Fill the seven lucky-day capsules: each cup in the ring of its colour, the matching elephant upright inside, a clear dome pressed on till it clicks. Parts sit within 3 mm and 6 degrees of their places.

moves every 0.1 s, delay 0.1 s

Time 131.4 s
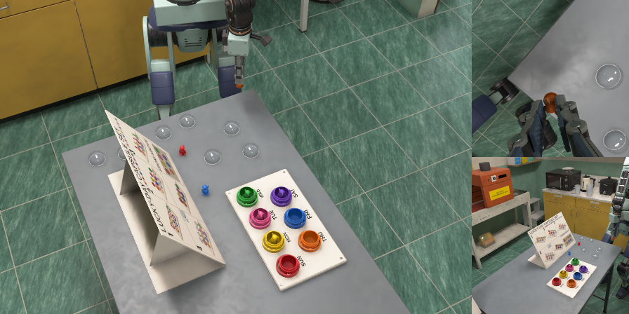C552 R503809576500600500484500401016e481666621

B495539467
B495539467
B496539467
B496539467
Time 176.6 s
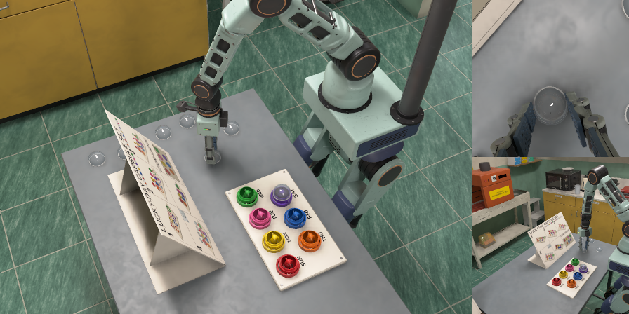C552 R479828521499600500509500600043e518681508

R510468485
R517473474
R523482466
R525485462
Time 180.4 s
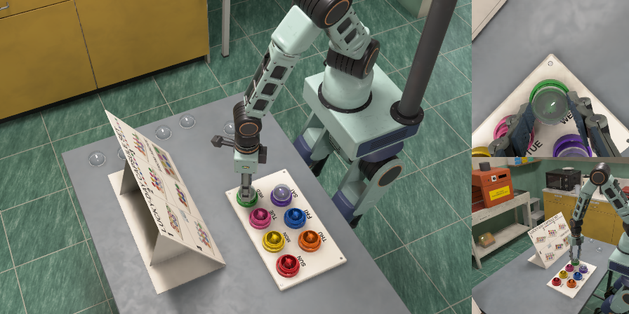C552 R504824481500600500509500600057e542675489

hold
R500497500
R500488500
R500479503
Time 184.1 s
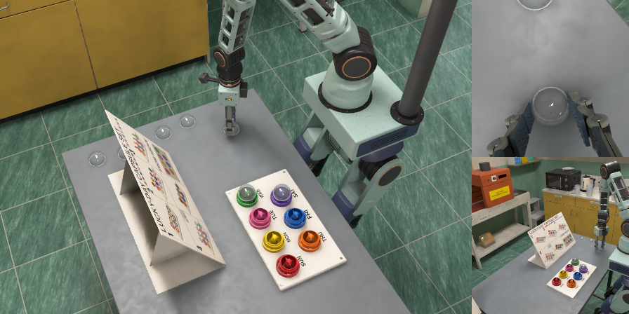C552 R493833550500600500509500600045e515680533

hold
hold
hold
R500489500
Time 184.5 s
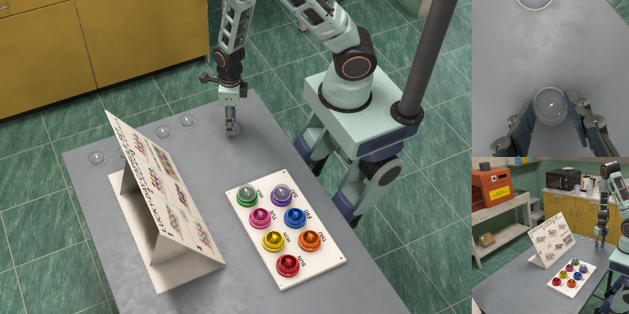C552 R493833550500600500509500600043e515680533

R501477498
R504469488
R506467477
R509472465
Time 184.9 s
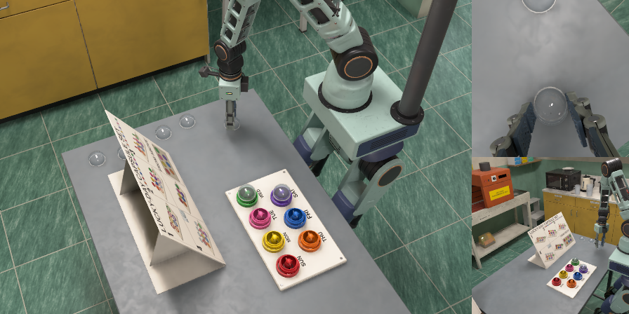C552 R494822546499600499509501600043e527671525

R511480457
R513487453
R513490451
R514492452
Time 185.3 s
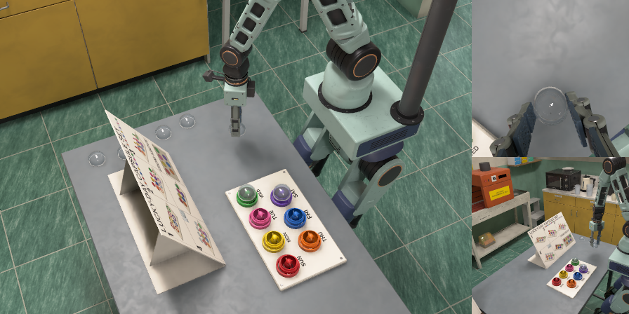C552 R500813524499600500509500600043e540666514

R515494452500500499500
R518496452
R519497452
R522497454499500500500
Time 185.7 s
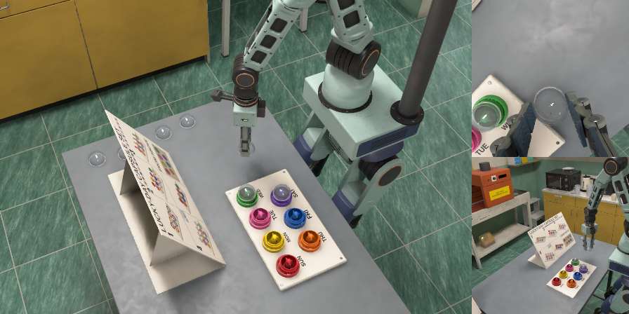C552 R506812505500600501509499600043e550665506

R524497456e522498487
R528497458
R530497460
R532499462
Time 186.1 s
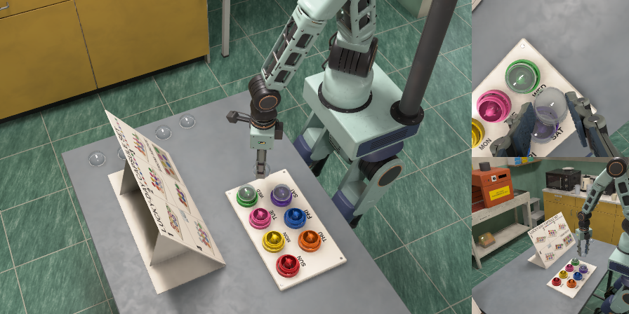C552 R517810486500600501509499600043e560664501

R533501463
R531504466500500500500
R527507470
R521509475
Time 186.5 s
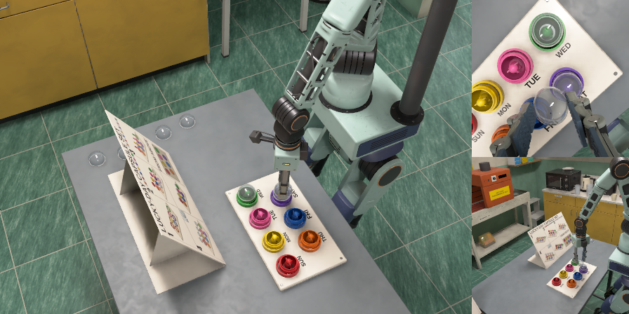C552 R531812470499600501509499600043e567666495

R515508482
R507504491
hold
hold
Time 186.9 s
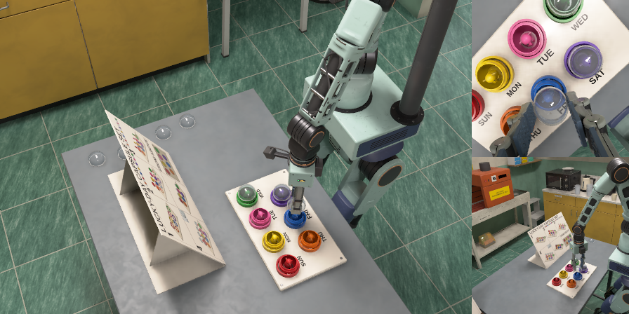C552 R537814463500600500509500600043e568667492

R500500500
hold
R500505499
R500513497
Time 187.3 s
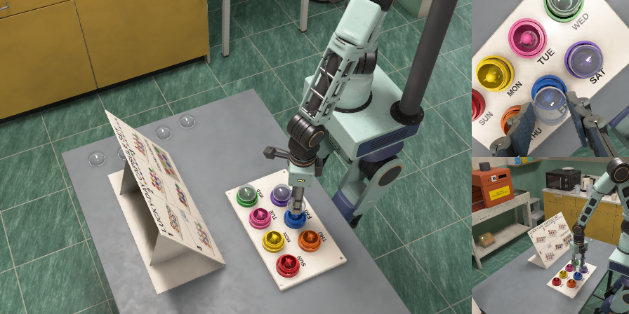C552 R537814463500600500509500600043e568668491

R500517497
R500516498
R500513500
R500509501
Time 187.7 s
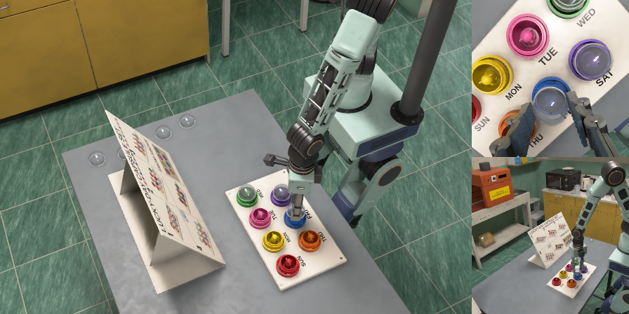C552 R537821462500600500509500600045e564672485

R500508501
R501510501
R501510501
R501511502
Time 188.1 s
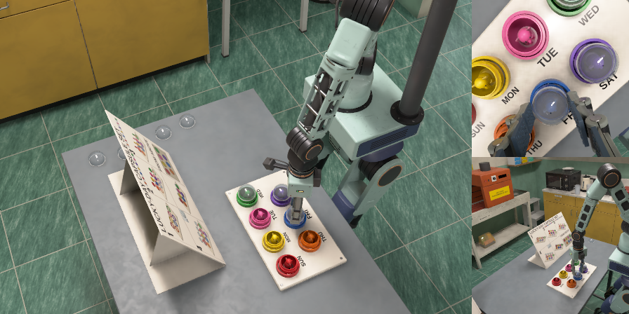C552 R537825462499600500509500600047e562673483

R501511502
hold
hold
R502514502
R502516502
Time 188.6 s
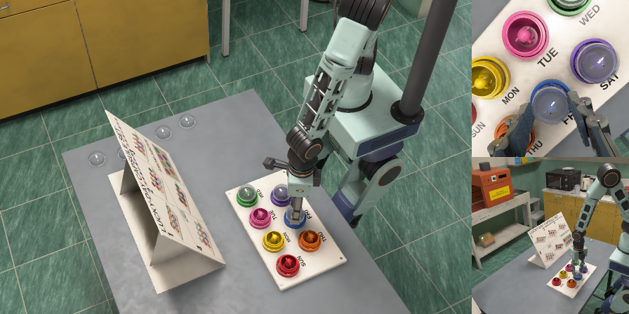C552 R537825463499600499509501600047e562673483

hold
hold
hold
R501507501
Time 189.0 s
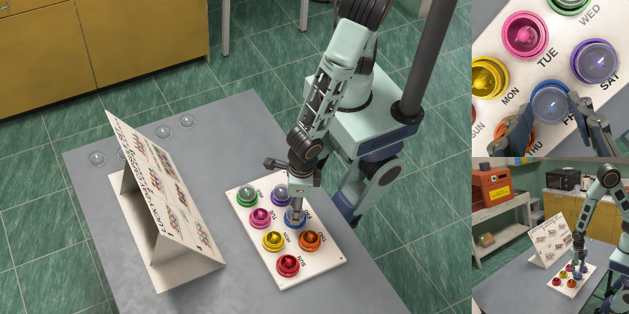C552 R537825463499600499509501600048e562673483

R500500499501500499512
R500498499
hold
hold
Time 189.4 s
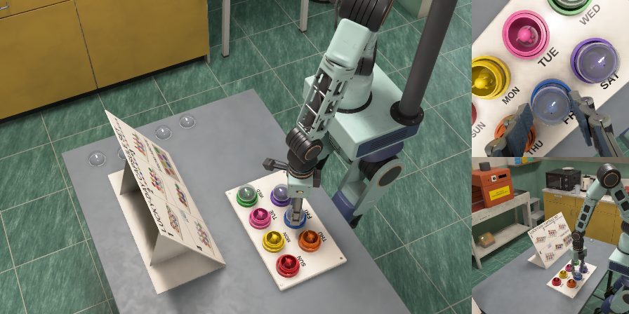C552 R537824462500600500509500600060e562673483

R500498500
R499487501
R497477504
R487476516
